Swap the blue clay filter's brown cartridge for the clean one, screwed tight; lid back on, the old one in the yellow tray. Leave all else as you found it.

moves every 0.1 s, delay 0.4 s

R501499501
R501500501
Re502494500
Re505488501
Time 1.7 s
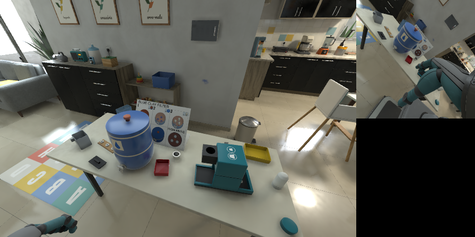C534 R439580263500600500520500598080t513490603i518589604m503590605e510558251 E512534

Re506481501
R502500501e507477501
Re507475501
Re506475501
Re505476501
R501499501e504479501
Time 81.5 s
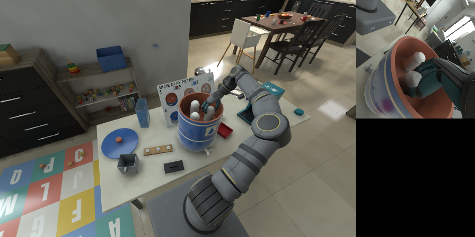C547 R536628380500600500403500476040t513513604i517565605m503565605e561580311 E475548

R500501500500566500500
R500501500501566500500
R500501500501566500500
R500501500500566500500
R500502500500559500500
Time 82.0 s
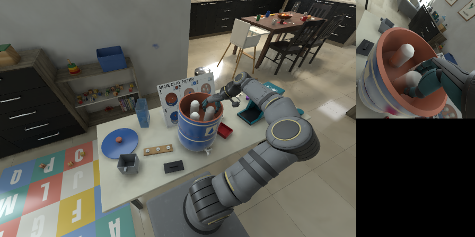C547 R536629380501600500408501540040t513513604i517565605m503565605e562569295 E475548

R500502500500551500500
R500501500500544500500t502530492
R500501500500541500500
R500501499500540500500
R500501499500540499500
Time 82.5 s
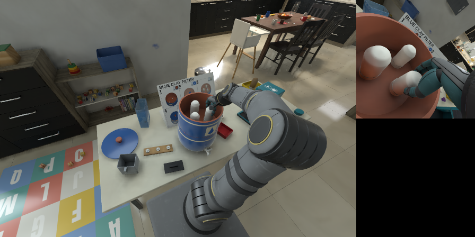C547 R536629380500600499487501599039t513513604i517565605m503565605e530548285 E475548

R500501500500542499500
R500501500500550499500
R501501500500558499500
R501501500500564499500
R501501500500566498500t501530492
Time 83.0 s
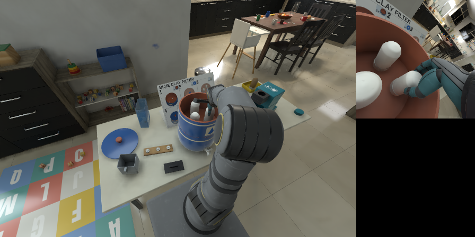C547 R536629380499600499541501591039t513513604i517566605m503565605e522547285 E475548

R501501500500566498500
R500501500499566499500e510531554
R500501500499566499500
R500501499499560499500
R500501499499540499500
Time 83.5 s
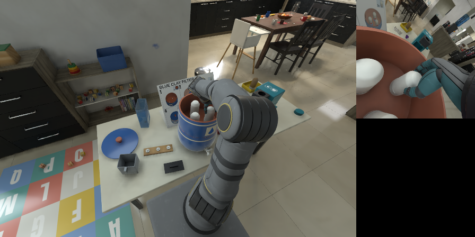C547 R536629380499600500595501532040t513512604i517565605m503564605e527552298 E475548

hold
hold
hold
R500499500500500500500
hold
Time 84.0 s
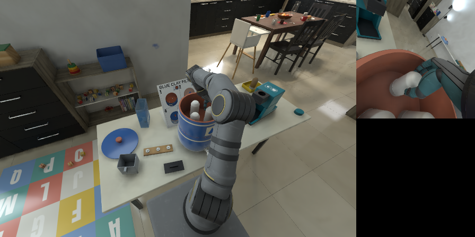C547 R537629380500600501585500447040t511512604i517565605m503564605e529564317 E475548

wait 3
R500501500t502516497i500490498m501495499
Rt500499500i500499500m500499500
R499501500499498500500i500501500m500501500
R499501500499492500500t500499500i500502500m500502500
R499501500500474500500t500499500i500502500m500502500
R500500500500455500500t500498500i500502500m500503500
R500499500500441500500t500494500i500506500m500506500
R500499500500435500500t501497500i500505500e497470450
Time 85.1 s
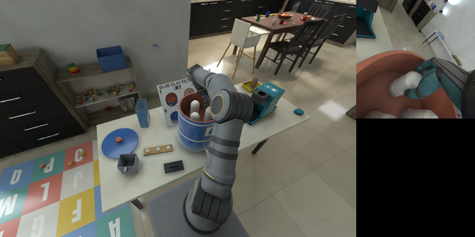C547 R537629380500600500583500444044t511509604i518566605m503565605e529564318 E475548

R500499500500433500500t501499500i500502500m501504500
R502499500500433500500
R501499500500434500500t501502500m501503500
R500500500500436501500m500501500
R500499500500443501500
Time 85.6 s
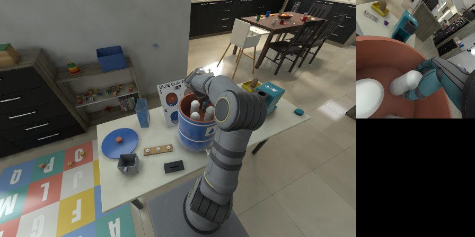C547 R536629380500600500599500512052t512506604i518572605m503569605e528555305 E475548

R501498501501452500500m500499500
R501498502502458500500m500499500
R502499503502460500500e512500497
R501499503501459500500
R501499502501458501500
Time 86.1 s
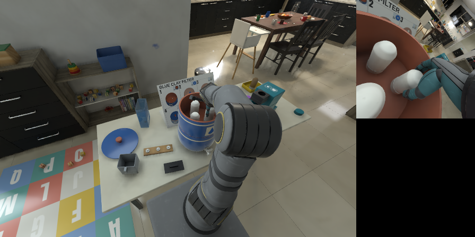C547 R536629380500600498549502587052t513507604i518571605m504572605e522548287 E475548

R500498502501453501500
R500498502501445501500e571523505
R500498502501438501500
R501498501500434501500
R501500501500433500500
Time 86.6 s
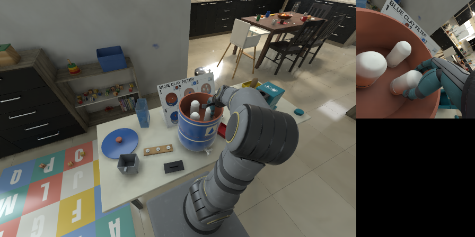C547 R536629380501600499491501600051t513507604i518571605m504571605e528548285 E475548

R501501500500433500500
R501502500500433500500
R500502500499433500500
R500502500499443499500
R500502500499464499500
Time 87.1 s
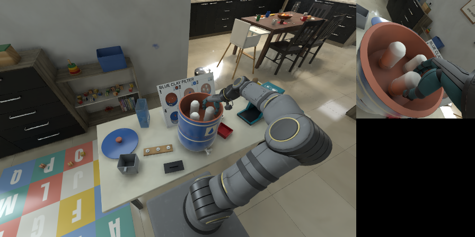C547 R536628380500600501415500553051t513507604i518571605m504571605e556562291 E475548

R500501500499483499500
hold
hold
hold
R499500500500501500500t500502500i500498500m500498500
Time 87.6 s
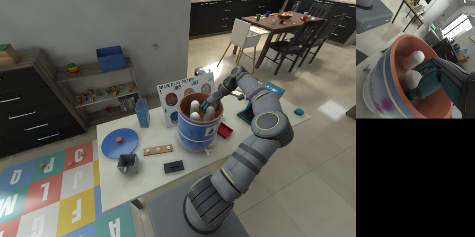C547 R536629380499600501403500477051t513507604i518571605m504571605e560578310 E475548

R499499500500502500500t500505500i500495500m500495500
Rm500495500
R500499501500502500500t500505500i500495500m500495500
R500500501500504500500t500499500i500500499m500495500
R500500501500510500500t500499500m500498500
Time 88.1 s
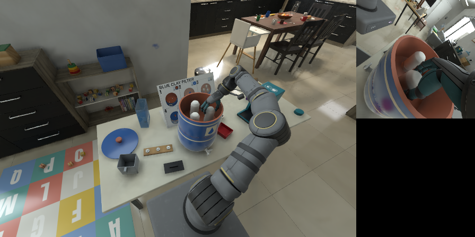C547 R536629380500600500403500474049t513508604i518570605m504570605e559579312 E475548

R500500500500527500500t501511499i500493499m500497499
R500500500500546500500t502523496i500485498m500493498e506474460
R500499500500560500500t503531492i499480496m500490497
R499499499500565500500
R499499499500567500500t504531491i499479495m500489497
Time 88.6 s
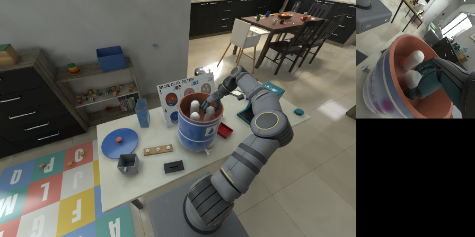C547 R536629380500600500402500483044t513510605i518568605m504565606e560578311 E475548

R499500500500567500500
R499500500500567500500
R499500500500566500500
R499501500500558500500
R499500500501550500500
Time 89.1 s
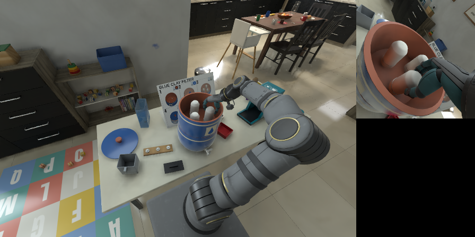C547 R536629380501600500423501564039t511512604i518565605m503564605e557563292 E475548

R498500500501544500500
R498500500500541500500
R498500500500540500500
R498500501500539500500
R498500501500543499500t507531491
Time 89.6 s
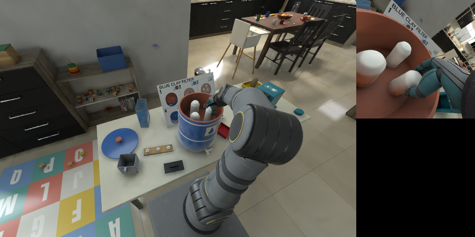C547 R536629380500600499499501600039t511512604i518565605m503563605e529548285 E475548

R498500501500551499500
R498500502500560498500
R498499502501565498500
R498500503501567498500
R498500503500567499500
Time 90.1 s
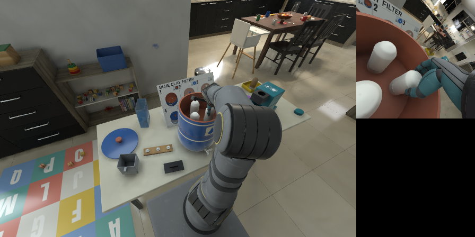C547 R536629380499600499556502583039t511513604i518565605m503564605e522548286 E475548

R499500502500567499500
R499500502499567499500e506534552
R499500501499558499500
R499500502499538499500
hold
